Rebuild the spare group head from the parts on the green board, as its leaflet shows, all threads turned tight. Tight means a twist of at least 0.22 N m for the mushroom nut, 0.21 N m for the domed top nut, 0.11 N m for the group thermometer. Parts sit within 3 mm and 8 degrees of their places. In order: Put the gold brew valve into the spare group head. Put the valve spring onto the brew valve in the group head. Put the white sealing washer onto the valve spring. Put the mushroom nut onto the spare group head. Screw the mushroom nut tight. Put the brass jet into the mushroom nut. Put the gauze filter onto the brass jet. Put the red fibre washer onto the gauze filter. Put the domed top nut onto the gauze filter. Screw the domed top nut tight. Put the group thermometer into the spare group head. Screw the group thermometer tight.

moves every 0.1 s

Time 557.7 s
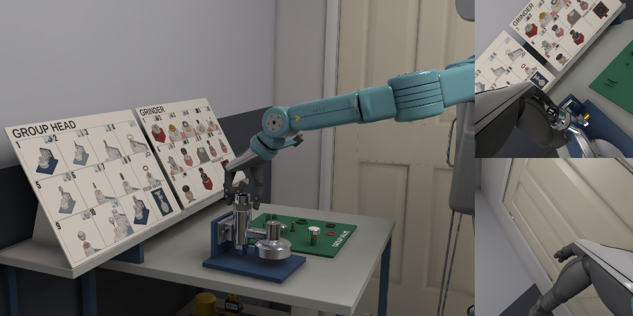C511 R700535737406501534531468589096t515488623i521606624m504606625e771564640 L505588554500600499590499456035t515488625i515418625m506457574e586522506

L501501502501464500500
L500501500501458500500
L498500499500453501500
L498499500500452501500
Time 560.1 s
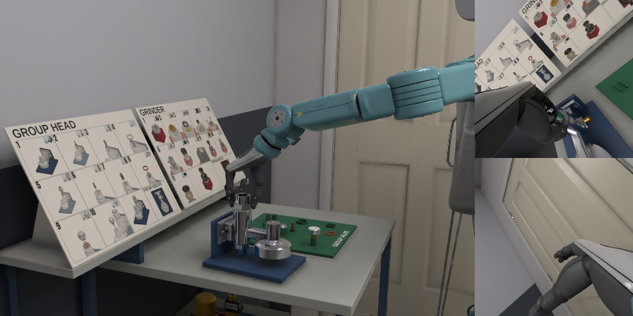C511 R700535737406501534531468589096t515488623i521606624m504606625e771564640 L506588554501600499592499461020t515477624i514427625m507457567e586521506

L499499499501534501500m500500497
L499499499500533500500
L499499499500536500500
L500499500500534500500t500493499i502508499
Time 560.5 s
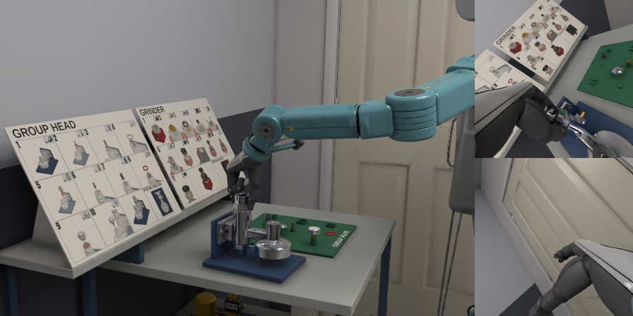C511 R700535737406501534531468589096t515488623i521606624m504606625e771564640 L505588554500600500563500422020t516478625i515428625m507457564e586531509

L500499501500522501500t499498500i500502500m500500501
L500499501500509500500t499500500i500499500
Lt499501500i499498500
L500500500t500501500i500497500
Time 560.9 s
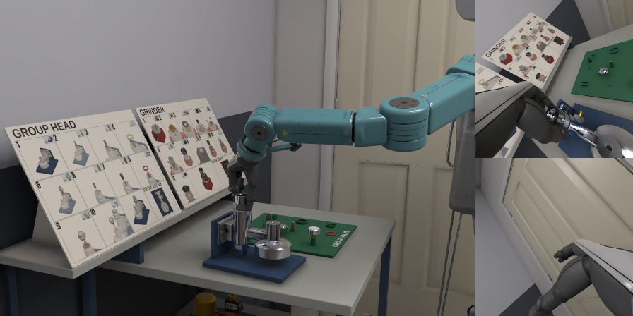C511 R700535737406501534531468589096t515488623i521606624m504606625e771564640 L505588554500600501552500414024t515480625i514426626m507457565e583536513

Lt500502500i500497500
Lt500507500i500494500m500500502
Lt499509499i500494500m500500505
Lt500506500m500500506
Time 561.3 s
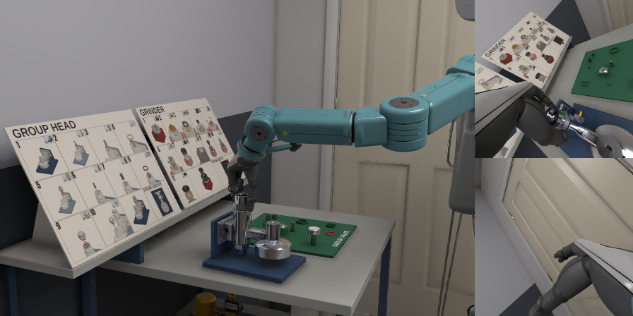C511 R700535737406501534531468589096t515488623i521606624m504606625e771564640 L505588554500600500552500414034t515487625i514420626m507457569e583536513

L500500499500497500500m500500506
L500500499500491500500
L500500499499481500500
L500500499499470500500i501500500m500499501
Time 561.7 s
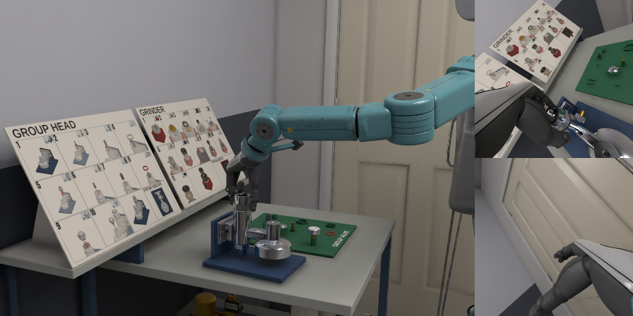C511 R700535737406501534531468589096t515488623i521606624m504606625e771564640 L505588553500600499568499426035t515488625i515419626m507457573e585533510

L500500500500465500500
L500500502501465500500
L500501502501466500500
L501501501501463500500
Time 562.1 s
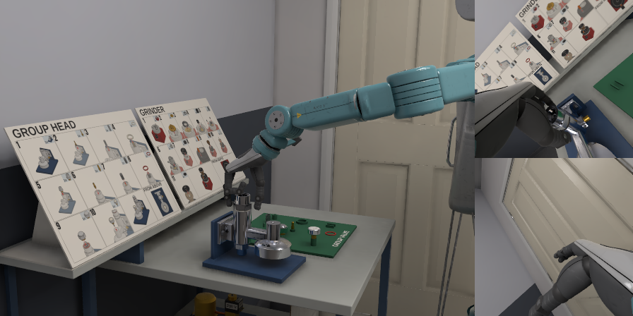C511 R700535738406501534531468589096t515488623i521606624m504606625e771564640 L506588554501600499595499468036t515488625i515419626m507456574e586521506

L500500500500457500500
L498499499500453501500
L498499500500452501500
L499500500500453501500
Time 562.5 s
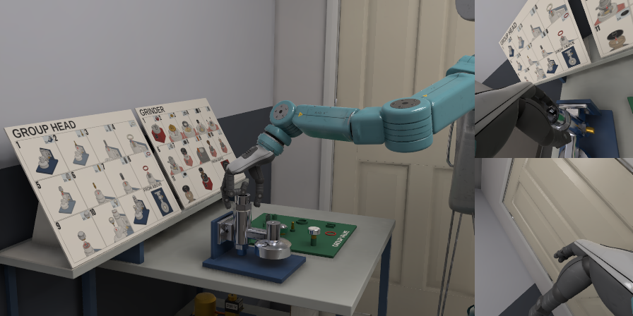C511 R700535737406501534531468589096t515488623i521606624m504606625e771564640 L505588554500600501594500534036t515488625i515419626m507456574e585536511

L500500501500453500500
L501500501499454499500t500496500i500505500
L501500501499457499500
L501501501499466499500t500496500i500505500
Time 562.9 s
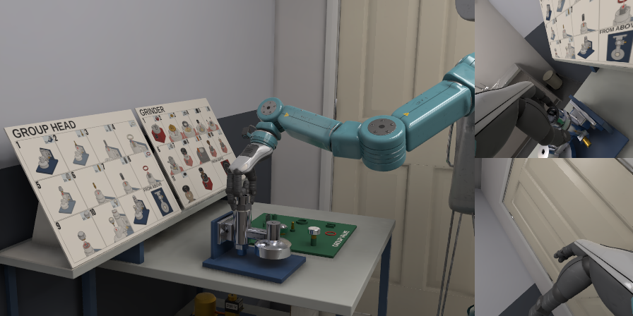C511 R700535738406501534531468589096t515488623i521606624m504606625e771564640 L505588554500600500556500583031t515485625i515423626m507456574e578549528

L501501501500478500500t500495500i500506500
L500501500500489500500i500506500
L500500500t500495500i500506500
L500500501499504499500t500495500i500501500
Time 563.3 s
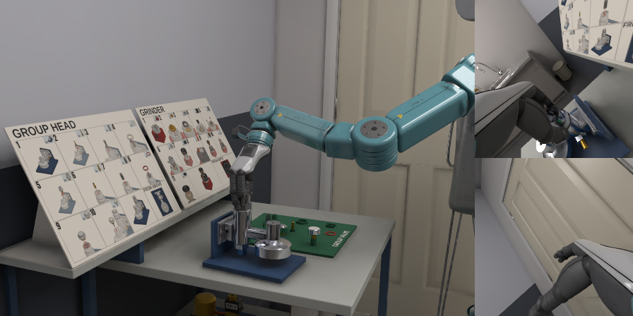C511 R700535737406501534531468589096t515488623i521606624m504606625e771564640 L505588554500600500543500590024t516481625i515428626m507456574e576550535

L501500501500512500500t500494499
L500501500500523500500t499498499i500504499
L500501499500535500500t500495499i501510498m500500499e513487463
L500500499500543500500t499491498i501514497m500500497
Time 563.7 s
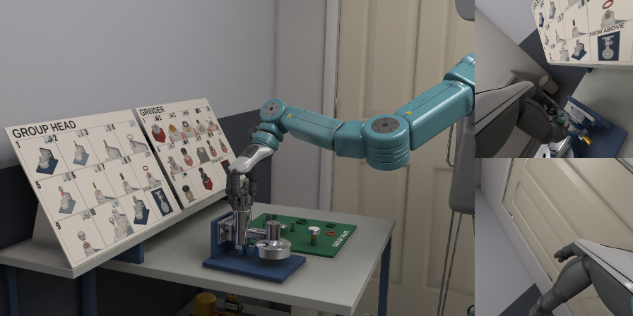C511 R700535738406501534531468589096t515488623i521606624m504606625e771564640 L505588554500600499574501567022t516479625i515429625m507456573e579548526

L501500500501547500500t500488498i502513497
L501500500501548499500t500487497i502513497m500500497
L501500500500548499500m500500497
L501500500500547500500t499488498i501514497m500500497e507449477
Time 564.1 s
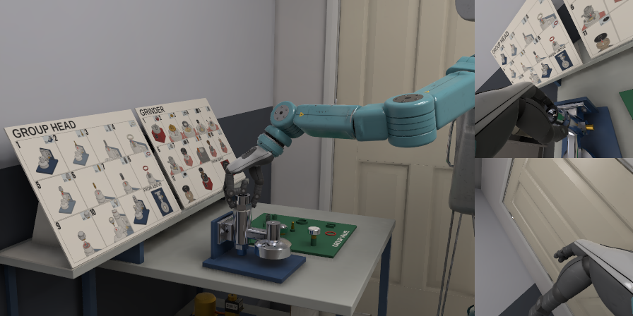C511 R700535737406501534531468589096t515488623i521606624m504606625e771564640 L505588554500600499600500504021t516478624i516429625m507456569e586534510

L501500500501544500500t499489498m500500497
L500500500501540499500
L499499500501536500500t499490498m500500497e499491501
L499499499501534500500
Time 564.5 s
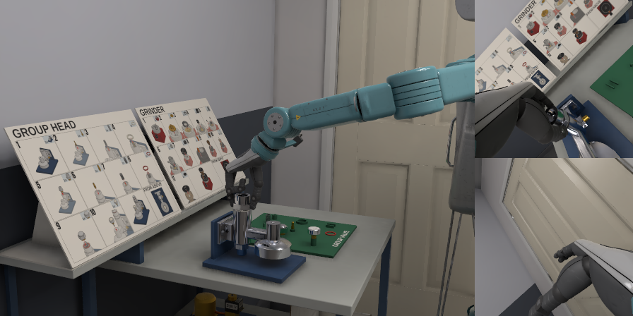C511 R700535737406501534531468589096t515488623i521606624m504606625e771564640 L505588554500600500586500449021t515478624i515429626m507456566e586521506

L499499498500533500500m500500497
L500499499500536500500
L500499500500533500500t499493499i501509499
L500499500500520500500t500499500i500502500m500500501
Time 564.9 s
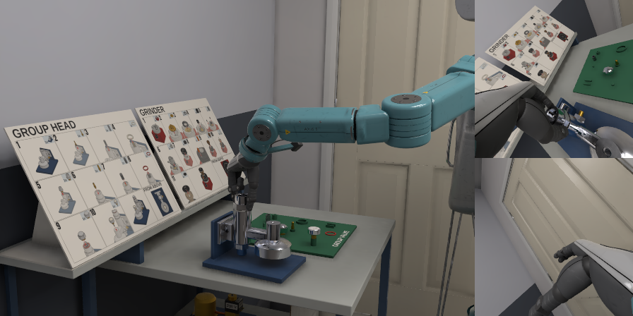C511 R700535737406501534531468589096t515488623i521606624m504606625e771564640 L505588554500600500554500416021t516479625i515429626m507456564e584534511

L500499500500508500500t500501500i500499500
Lt500501500i500498500
Lt499502500i500498500
Lt499502500i500498500
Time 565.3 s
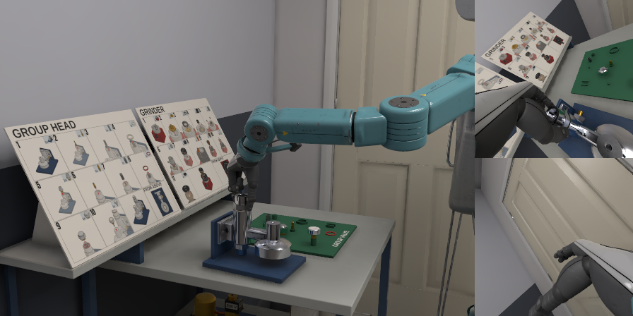C511 R700535737406501534531468589096t515488623i521606624m504606625e771564640 L505588554500600500551500414025t516481625i514426626m507456565e583536513

Lt499507500i500493500m500500503
L500500500500499500500t499507500i500492500m500500506
L500501500500494500500i501494500m500500506
L500501499500486500500m500500506
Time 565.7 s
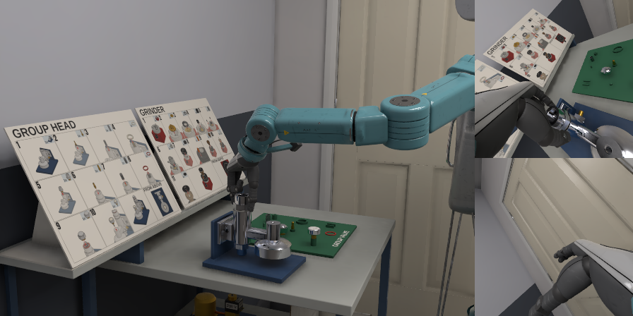C511 R700535738406501534531468589096t515488623i521606624m504606625e771564640 L505588554500600500557500418035t515487625i515419626m507456571e584535512

L500501499499475500500
L500500499499467500500
L501500501500465500500
L501500502501465500500
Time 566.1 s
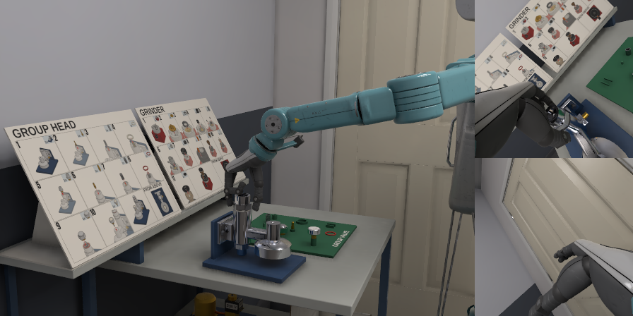C511 R700535737406501534531468589096t515488623i521606624m504606625e771564640 L506588554501600499587499451036t515488625i515418626m507456574e586523507

L501500502501464500500
L500501501501460500500
L499500500500455501500
L498499499500453501500m499500501
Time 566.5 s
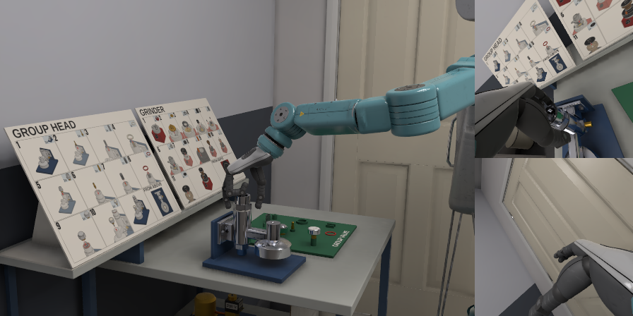C511 R700535737406501534531468589096t515488623i521606624m504606625e771564640 L506589554500600500600500509036t515488625i515418626m507456574e586529508

L498499499500453501500
L499500500500453500500
L500500501500453500500t501497500i500502500
L501500502499455499500t501495500i500504500
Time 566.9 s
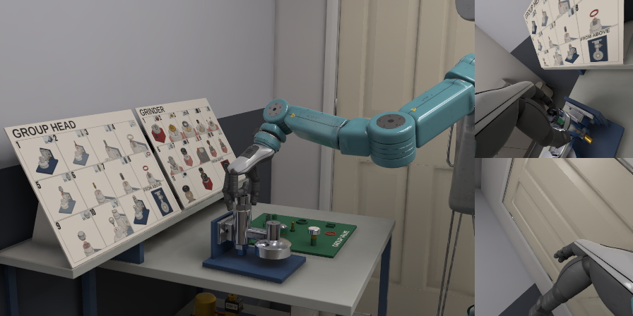C511 R700535737406501534531468589096t515488623i521606624m504606625e771564640 L505588554499600501572500569034t515487625i515419626m506456574e581545522

L501501501499461499500t500495500
L501501501499472499500t500496500i500505500
L501501500500483500500t500496500i500506500
L501500500500493500500t500496500i500506500
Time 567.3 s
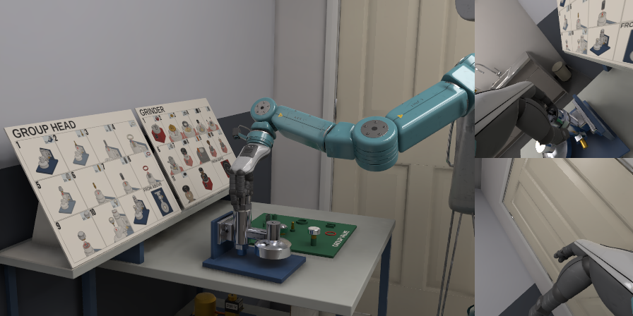C511 R700535738406501534531468589096t515488623i521606624m504606625e771564640 L505588554499600500543500590026t515482625i516425626m506456574e576550535

L501500500500500500500t500496500i500507500
L500500501499508499500t500495500i500507500
L500501500500517499500t500495499i500502499
L500501500500530500500t499497499i500506498
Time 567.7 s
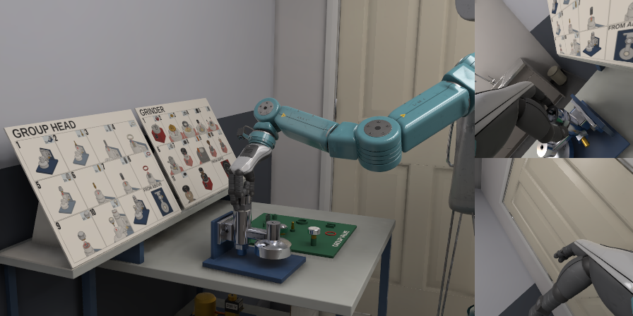C511 R700535738406501534531468589096t515488623i521606624m504606625e771564640 L505588554500600500558500582022t516479625i515427626m506456574e577550532

L500500500500540500500t500493498i501511497m501500497e515482458
L500500500500545500500t500488498i501515497
L500500500501547500500m500500497
L501500500501548500500t500488498m500500497
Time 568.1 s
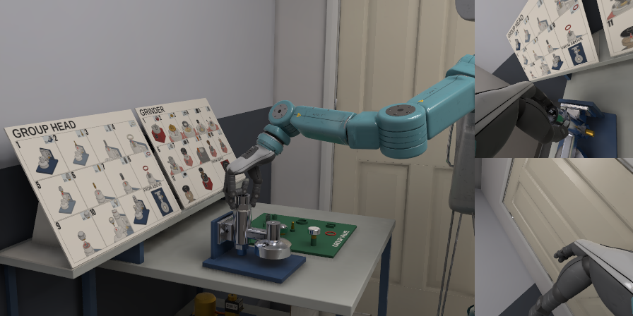C511 R700535738406501534531468589096t515488623i521606624m504606625e771564640 L505588554500600500596500529021t516478624i514429625m506456571e584540514

L501500500501548499500m500500497
L501500500500544499500i502514497m500500497
L500500500501541500500
L500500500501537500500t499490498m500500497
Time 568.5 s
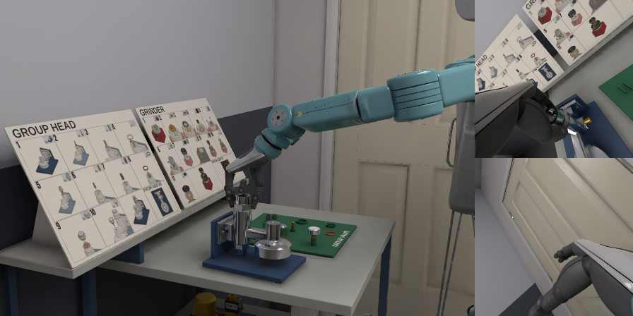C511 R700535737406501534531468589096t515488623i521606624m504606625e771564640 L506588554500600499594500467020t515477624i514428626m506456568e586522506

L499499499501534500500e498501502
L499499499500533500500
L499500499500535500500m500500497
L500500499500537500500i502512498
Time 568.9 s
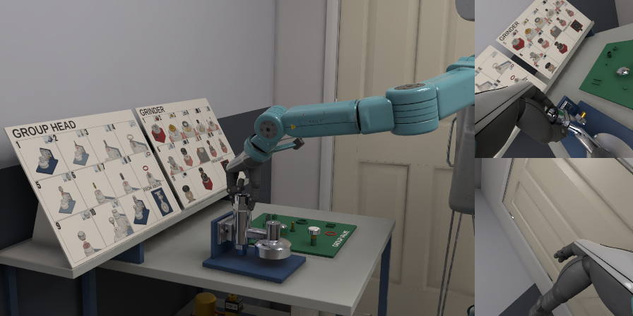C511 R700535738406501534531468589096t515488623i521606624m504606625e771564640 L505588554500600500567500426021t516478624i515429626m507456565e586528508

L500499500500528500500t500495499i501506499m500500499
L500500500500514500500t499500500i499500500m500500502
L501500500500505500500t500501500i500499500
Lt499501500i500498500
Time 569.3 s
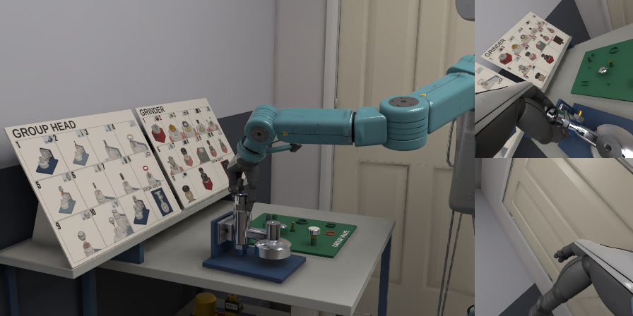C511 R700535737406501534531468589096t515488623i521606624m504606625e771564640 L506588554500600500551500414023t516480625i514427626m506456566e583536513

L500500500t500502500i501498500
Lt500504500i500496500
Lt499509500i500491500m500501504
L500500499500497500500t499507500i500493500m500500506
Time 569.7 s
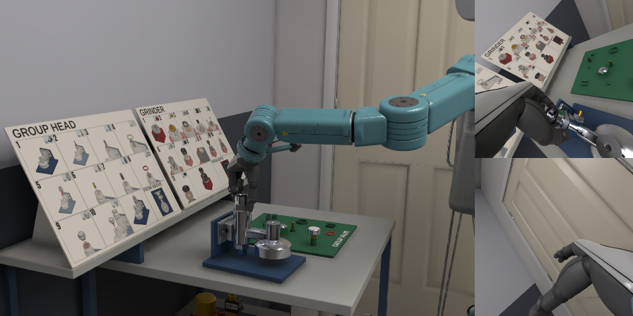C511 R700535738406501534531468589096t515488623i521606624m504606625e771564640 L505588554500600500552500414032t515486625i514421626m506457568e583536513

L499500499500491500500t500504500m500500506
L500500499499482500500m500500504
L500500499499471500500m500500503
L500500500500465500500
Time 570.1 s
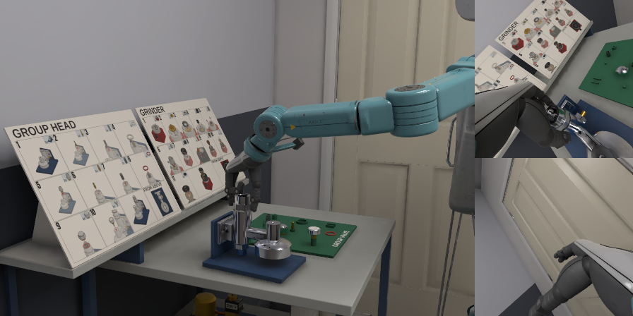C511 R700535737406501534531468589096t515488623i521606624m504606625e771564640 L505588553500600499576499435036t515488625i515418626m506457574e586529508

L500500502501465501500
L501500502501466500500
L501500501501463500500
L500501500500458500500
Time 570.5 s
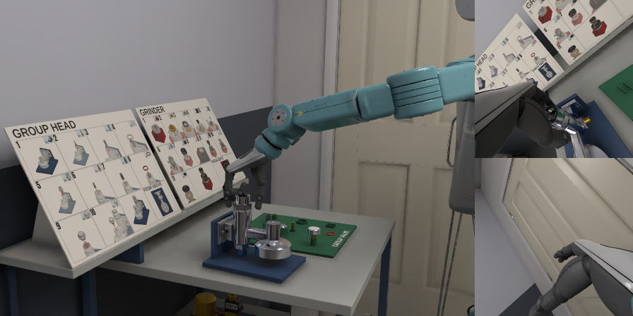C511 R700535738406501534531468589096t515488623i521606624m504606625e771564640 L506589554501600499598499482036t515488625i515418626m506456574e586521507

L498500499500454501500
L498499500500452501500
L499499500500452500500
L500500501500453500500
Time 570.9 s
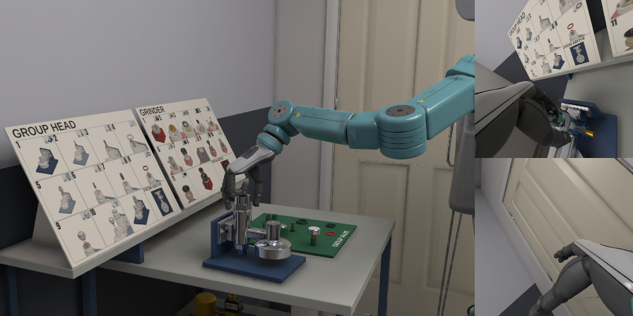C511 R700535737406501534531468589096t515488623i521606624m504606625e771564640 L505588554500600501588500548036t515488625i515418626m506456574e583540515

L500500501500454500500t500495500i500505500
L501500501499456499500
L501500501499465499500
L501501501499477499500t500496500i501506500
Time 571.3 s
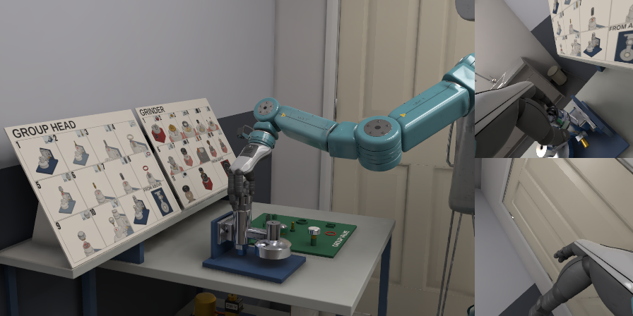C511 R700535738406501534531468589096t515488623i521606624m504606625e771564640 L505588554500600500549500587029t515483625i515423626m506456574e577549532

L501501500500488499500t500496500i501507500
Lt500496500i500507500
L500500500500503500500t500495500i500507500
L500500501500511500500t500495500i500501500
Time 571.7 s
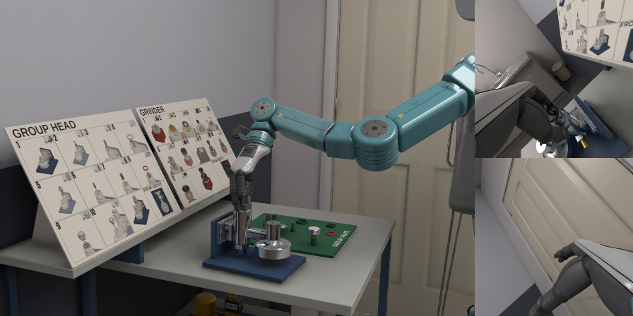C511 R700535737406501534531468589096t515488623i521606624m504606625e771564640 L505588554500600500546500589022t516480625i515428626m507456574e576550535

L500500501500522500500t499498499i500505499
L500501500500534500500t500494499i501510498m500500499e513487464
L500501499500543500500t500491498i502515497m500500497
L500500500500546500500t500488498i502515497
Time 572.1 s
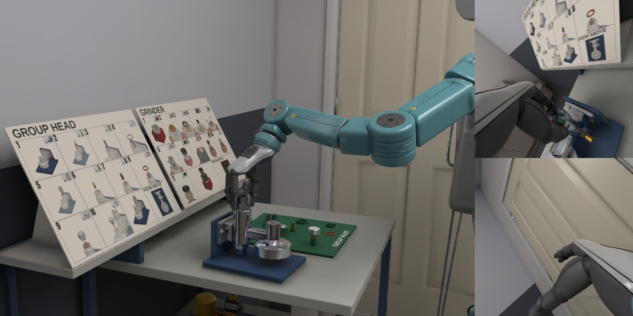C511 R700535737406501534531468589096t515488623i521606624m504606625e771564640 L505588554500600499584501554021t516479625i515430626m507456572e581545521

L501500500501547500500t500487497m500500497
L501500500501548499500m500500497
L501500500500547499500i502515496m500500497e507451477
L501500500501543500500
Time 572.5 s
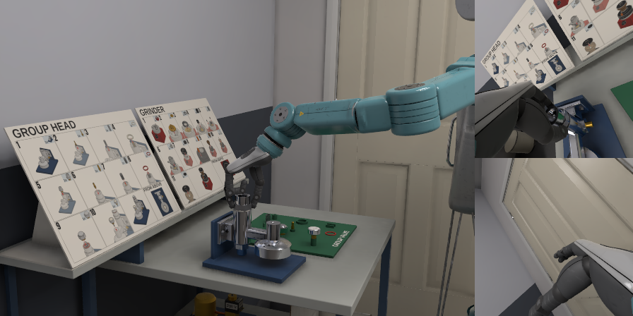C511 R700535737406501534531468589096t515488623i521606624m504606625e771564640 L505589554500600499599500489020t516478624i515429626m507456569e586528508

L501500500501539500500m500500497
L500499500501536500500
L499499499500533500500
L499499499500533500500t501489498m500500497
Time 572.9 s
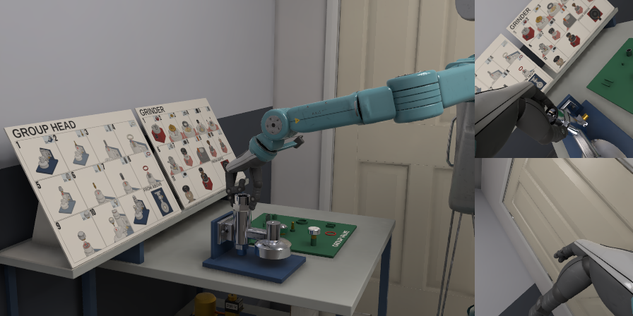C511 R700535738406501534531468589096t515488623i521606624m504606625e771564640 L505589554500600499581500442020t516478624i515429626m507456566e586522507

L499499499500535499500
L500500499500535500500t500492499i501511498
L501499500500523500500t499498500i500503500m500500501
L501499500500510500500t499500500i500499500m500500502
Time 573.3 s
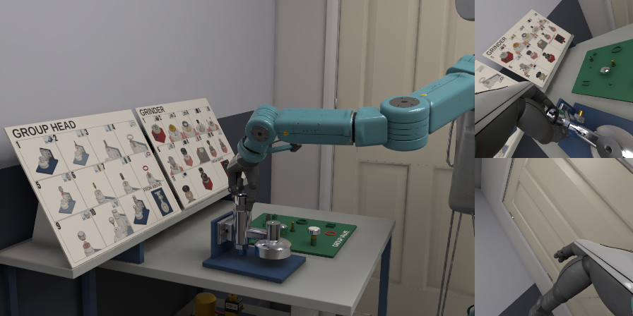C511 R700535738406502534531468589096t515488623i521606624m504606625e771564640 L505588554500600500553500415022t516479624i515428626m507456565e584536512

Lt499501500i500499500
L500500500t499502500i500498500
Lt499502500i500498500
Lt500506500i501493500m500500502
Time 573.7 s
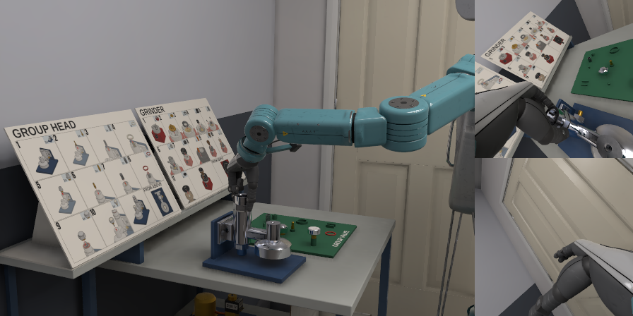C511 R700535737406501534531468589096t515488623i521606624m504606625e771564640 L505588554500600500552500414025t516481625i515426626m507456566e583536513

Lt500508500i501492500m500500505
L500501499500495500500t500506500m500500506
L500501499500488500500m500500505
L500500499499478500500m500500504
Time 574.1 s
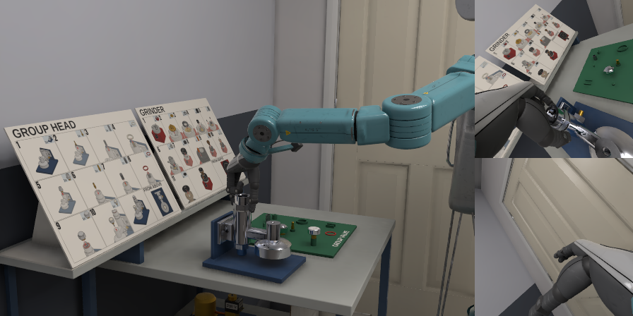C511 R700535737406501534531468589096t515488623i521606624m504606625e771564640 L505589554500600500562500421035t515488625i516419626m507456572e584535511

L500500500499468500500
L500500501500464500500
L501500502501465500500
L501500502501465500500
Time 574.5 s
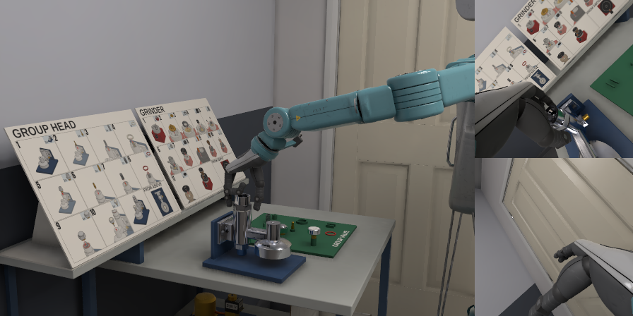C511 R700535738406501534531468589096t515488623i521606624m504606625e771564640 L506589554501600499592499460036t515488625i516419626m507456574e586522507

L500501501501461500500
L499500499500456501500
L498499499500453501500
L499499500500453501500
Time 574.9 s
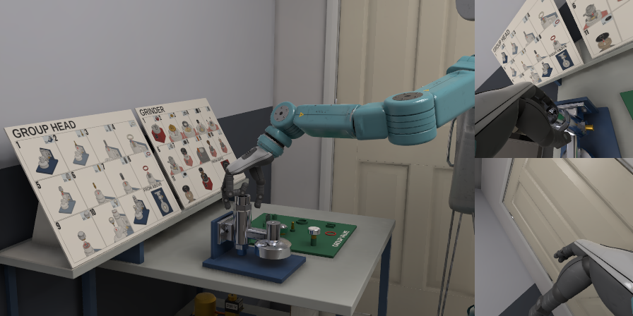C511 R700535737406501534531468589096t515488623i521606624m504606625e771564640 L505589554500600500597500522036t515488625i516419626m507456574e585533510

L500500500500453500500
L500500500499453500500t500498500i500501500
L500500501499455500500t500495500i500504500
L500500501500459499500
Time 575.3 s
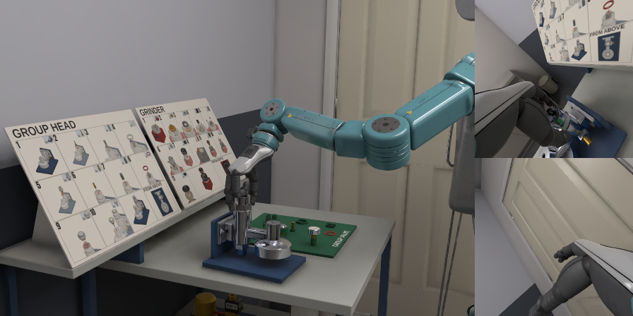C511 R700535738406501534531468589096t515488623i521606624m504606625e771564640 L505588554499600500563500577032t515485625i516421626m507456574e580547525

L501501501500469499500t500496500i500505500
L501501501499481499500t500496500i500506500
L501501500499492500500t500496500i500507500
L500500500500499500500t500496500i500507499
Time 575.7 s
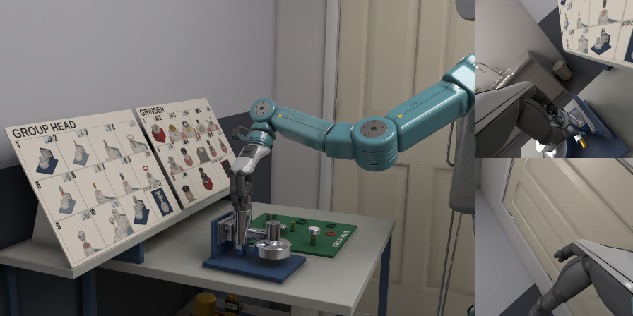C511 R700535738406501534531468589096t515488623i521606624m504606625e771564640 L505589554500600500543500590024t516481625i516427626m507456574e576550535

L500500500500507500500t500496500i500502499
L500500500500514500500t500496500
L500500500500527500500t499499500i500503500e510491471
L500500500500538500500t500495499i501509499m500500499
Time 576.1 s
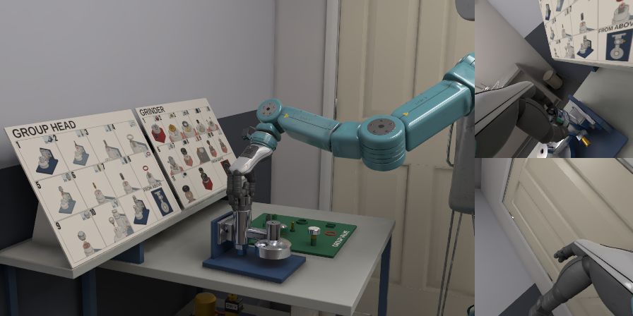C511 R700535738406501534531468589096t515488623i521606624m504606625e771564640 L505589554500600500567500575023t516480625i515427626m507456574e578549529

L500500499500545500500t500491498i501513498m500500497
L500500500500548500500t500488497i502514497
L501500500500548499500t499487497i501514497m500500497
L501500500501548499500m500500497e510451470
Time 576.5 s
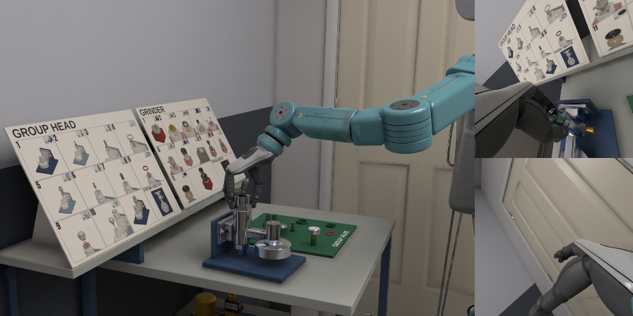C511 R700535737406501534531468589096t515488623i521606624m504606625e771564640 L505589554500600499599500516021t516478624i515429626m507456571e585537512

L501500500501545499500m500500497
L501500500501541500500m500500497
L500500500501538500500
L500499499501535500500t500489498m500500497
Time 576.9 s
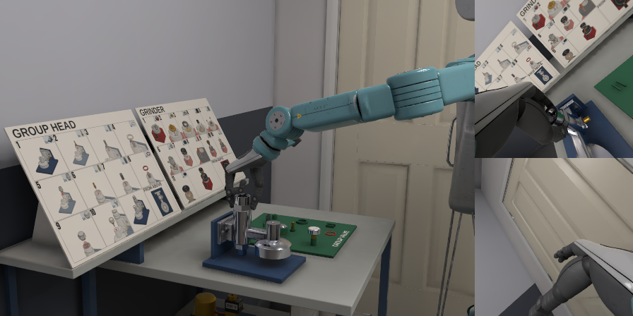C511 R700535738406501534531468589096t515488623i521606624m504606625e771564640 L505589554500600500591500458021t515478624i514429626m507456567e586521506

L499499498500534500500
L499499498500534500500m500500497
L500499499500536500500
L500499500500530500500t499494499i501507499m500500499
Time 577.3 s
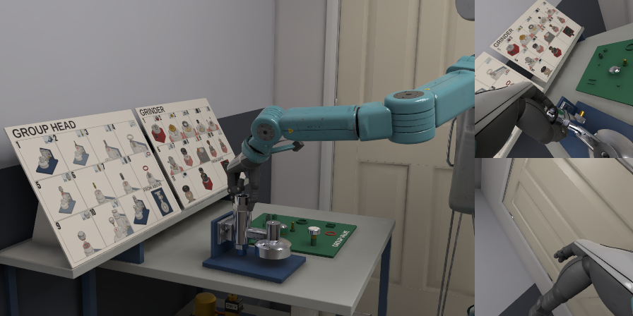C511 R700535738406501534531468589096t515488623i521606624m504606625e771564640 L505589554500600500560500420021t517478624i514429626m507456564e585532510

L500499500500518500500t499500500i500501500m500500501
Lt500501500i500499500
Lt500501500i500498500
L500500500t500502500i500498500m500500501
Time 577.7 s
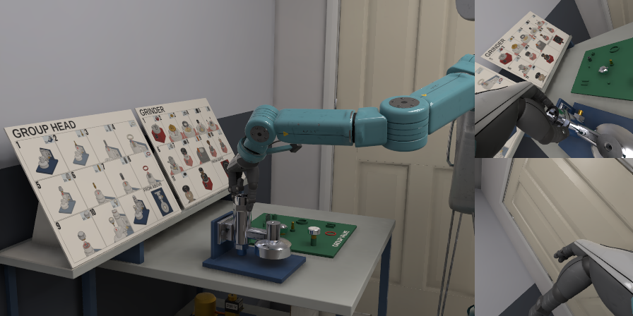C511 R700535737406501534531468589096t515488623i521606624m504606625e771564640 L505588554500600500552500414024t517480624i514426626m507456565e584536513

Lt499503500i500498500
Lt499508500i500492500m500500504
L500500500500497500500i501492500m500500506
L500501500500491500500t499505500i501495500m500500506
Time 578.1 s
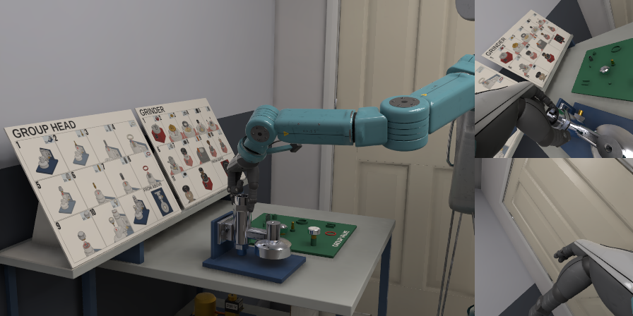C511 R700535738406501534531468589096t515488623i521606624m504606625e771564640 L505589554500600500554500416034t516487625i515419626m507457570e584536513

L501501500500482500500m499500505
L501500499500472500500
L500499500500466500500
L500500502501465500500m500500501
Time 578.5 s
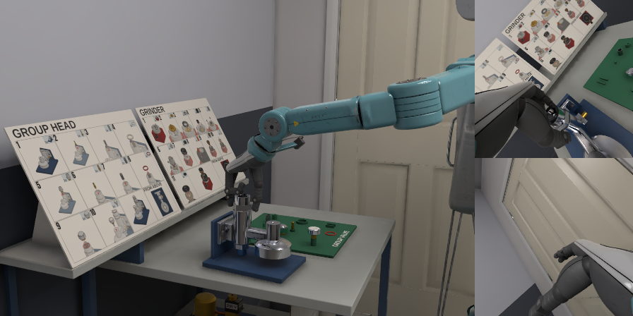C511 R700535737406501534531468589096t515488623i521606624m504606625e771564640 L505589554500600499583499445036t515488625i515419626m506457574e586526507

L500501502501465500500t500498500i500501500
L501500501501464500500t500495500i500505500
L500499500501461500500
L499499500500467501500t500496500i500506500
